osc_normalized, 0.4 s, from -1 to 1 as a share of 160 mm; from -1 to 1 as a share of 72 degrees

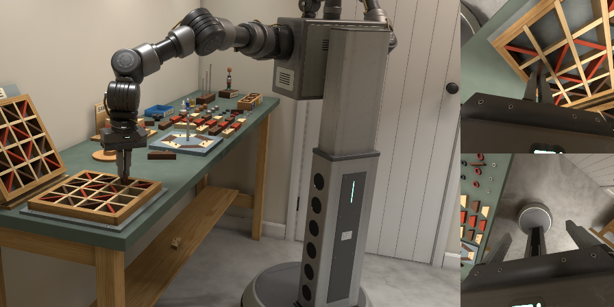R 367 -120 304, 0 0 -100, 0 -100 0, 110. L -188 810 59, 8 1 -100, -5 100 0, 6. Base. Camera -1379 1088 505, 85 -42 -30, -43 -90 5

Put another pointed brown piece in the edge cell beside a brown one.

[0.000, 0.000, 0.000, 0.000, 0.000, 0.000, -1.00, -0.017, -0.002, -0.048, -0.001, 0.007, 0.000, 1.00, 0.000, 0.000, 0.000]
